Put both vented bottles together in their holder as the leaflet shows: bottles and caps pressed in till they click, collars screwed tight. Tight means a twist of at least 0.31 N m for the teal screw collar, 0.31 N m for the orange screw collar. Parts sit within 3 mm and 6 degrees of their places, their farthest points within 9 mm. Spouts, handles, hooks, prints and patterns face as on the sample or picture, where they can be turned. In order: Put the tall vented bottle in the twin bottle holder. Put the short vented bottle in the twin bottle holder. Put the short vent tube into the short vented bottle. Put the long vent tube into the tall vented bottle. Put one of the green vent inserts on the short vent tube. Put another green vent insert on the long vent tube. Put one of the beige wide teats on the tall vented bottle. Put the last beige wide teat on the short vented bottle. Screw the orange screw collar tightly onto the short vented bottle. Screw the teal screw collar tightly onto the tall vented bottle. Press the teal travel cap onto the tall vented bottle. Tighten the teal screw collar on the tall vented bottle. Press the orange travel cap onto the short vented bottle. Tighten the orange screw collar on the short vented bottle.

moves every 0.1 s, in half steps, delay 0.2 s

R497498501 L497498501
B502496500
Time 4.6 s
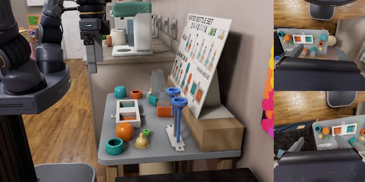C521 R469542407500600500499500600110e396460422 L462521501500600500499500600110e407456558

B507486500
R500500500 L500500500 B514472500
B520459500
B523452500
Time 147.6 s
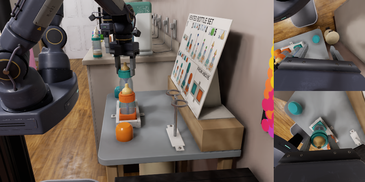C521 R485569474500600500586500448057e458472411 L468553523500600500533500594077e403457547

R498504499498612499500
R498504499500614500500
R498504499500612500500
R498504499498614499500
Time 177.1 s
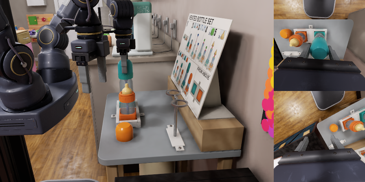C521 R469553397500600500533500594078e401458385 L485564474500600500502500600058e450469534

hold
L497520501
L497510501
L497506501
L497504501
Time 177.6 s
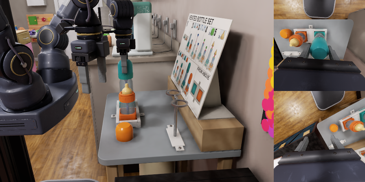C521 R469553397500600500533500594078e401458385 L485564474500600500502500600058e450469534

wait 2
L497504501500500500509
L497504501500500500515
R497500501
hold
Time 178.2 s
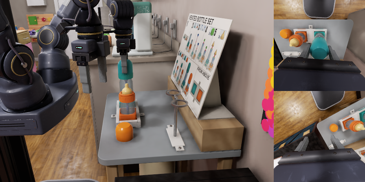C521 R469553397500600500533500594078e401458384 L485564474500600500502500600058e450469534

hold
hold
L497502501499500506500
L497508501500500518500
L496516500499498533500
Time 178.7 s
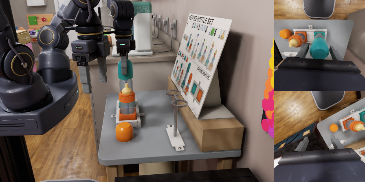C521 R469553397500600500533500594078e401458384 L485565474499600500502500600073e450469534

L496520500500498545500
L495522502501498552500e571568493
L493522501501498556500
L493520501499498555500
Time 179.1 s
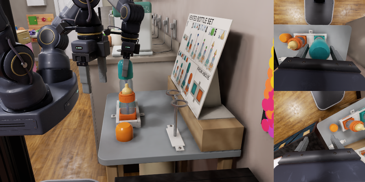C521 R469553397500600500533500594078e401458384 L484568474478598500501500600073e459476533

L496518500499498551500
L496512500499498538500
L497508501499498524500
L496504503500500513500
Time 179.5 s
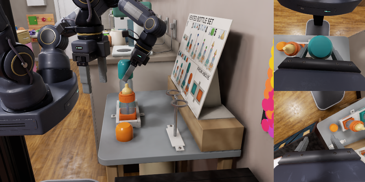C521 R469553397500600500533500594078e401458384 L484572474442582499499500600073e472492530

hold
hold
hold
L497498501500500500471
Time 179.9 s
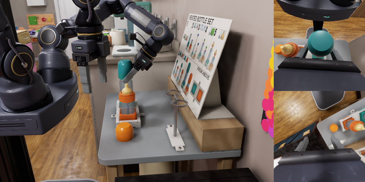C521 R469553397500600500533500594078e401458384 L483573474433574499499500600073e476498528

hold
hold
hold
hold
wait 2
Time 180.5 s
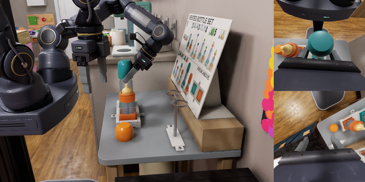C521 R469553397500600500533500594078e401458384 L483573474433574499499500600059e476497528

hold
L500498500501498498500
L500492500501494498500
L500490500
hold
L500492500
L497506501498498499500
L496512503
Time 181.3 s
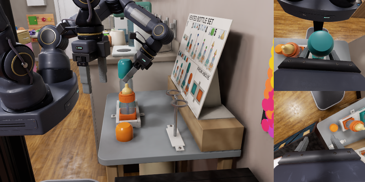C521 R469553397500600500533500594078e401458384 L483572474433574498497500600058e475497529

L495514502
L493516501
L493518501
L493522501
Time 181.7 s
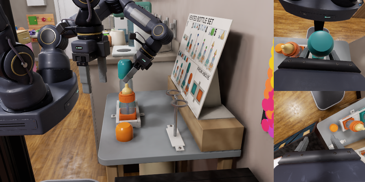C521 R469553397500600500533500594078e401458384 L483573474433574497496500600058e475497529

hold
L491524500
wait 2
L493516501500502500500
L496510500500504500500
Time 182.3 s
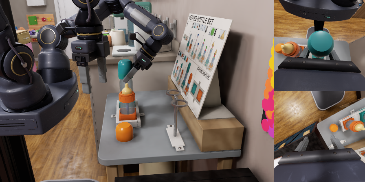C521 R469553397500600500533500594078e401458385 L483573474433574497496500600058e475497529

L496506500
L496504500500506500500
hold
hold
hold
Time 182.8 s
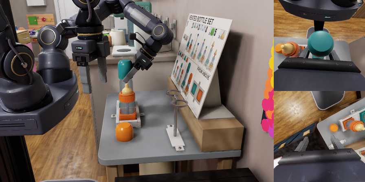C521 R469553397500600500533500594078e401458384 L483573474433574497496500600058e475497529

L496504500500508500509
L496504500500506500519
hold
hold
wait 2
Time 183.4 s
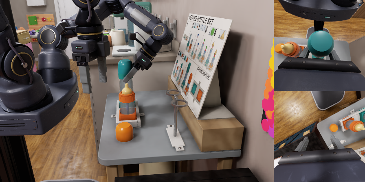C521 R469553397500600500533500594078e401458384 L483573474433574498497500600067e475497529

hold
hold
hold
R502512510500504500493 L499478502
R510530521500508500500 L499454502e490486506
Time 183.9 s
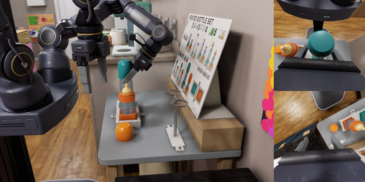C521 R469553397500600500533500594078e401458384 L483574474433574499499500600077e476497528

R519552534500516500500e571470618 L499422502e482470509
R527568545500526500500e594480634 L498404504e475462505
R530576547498532499500 L496402507e473458504
R528578547501536498500 L491416513499502497500e470460512
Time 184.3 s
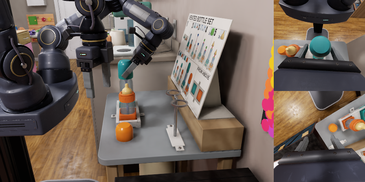C521 R471560401499600500539500592078e409454397 L483565474433574499499500600077e473494529

R528574547501536498500 L483444538500500487500e455452536
R527574549501536498500 L471470566501500476500
R529574550501532498500 L469496580502500470500
R528576547501528498500 L470508581500500464500
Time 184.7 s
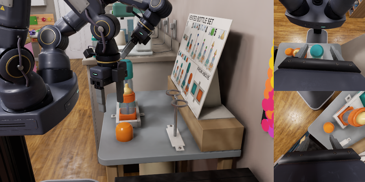C521 R478576410499600500560501580071e429456419 L482548478436577499499501600077e466484533

R521562533501518498500 L475514577501500462500
R510544521503510499500 L474514574502500461500
R503520508 L475512572502500461500
R501506503 L474512574502500461500
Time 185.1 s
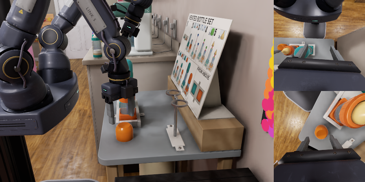C521 R484591419500600499575501567071e446465429 L476549495458591499499501600077e447471546

L474512579502500461500
L472510582501500462500
L474506570501500471500
L480504548502500483500
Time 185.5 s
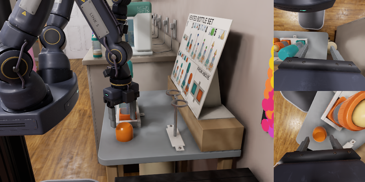C521 R484594420500600500576500565071e448467429 L471552511485599500499500600077e421461551

L489502526
L496500509
L497500501500500500500
hold
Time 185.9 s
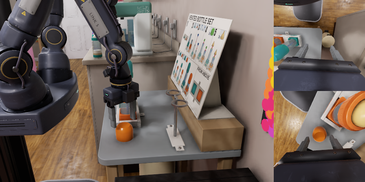C521 R484594420500600500576500565071e449467429 L468553522500600500499500600077e403457547

hold
R498514499 L498498499
R497530501
R498548499
